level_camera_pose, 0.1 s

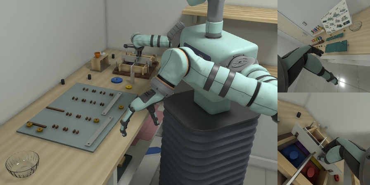R 11 739 1822, -2 100 8, 22 -8 97, 0, tips 14 32 104, 18 45 105, 5 43 106. L 12 466 665, 0 100 0, 91 0 42, 81, tips 13 10 103, 18 -89 104, 3 -90 105. Base. Camera 828, 1 48 88, 100 -2 0
R503685705498600508522492597000t500500500i500500500m500500500 L503617416500600500591500542081t500500500i500500500m500500500 B500500500

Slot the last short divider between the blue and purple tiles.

R502685706498600508522492597000t502516494i498491496m500492496
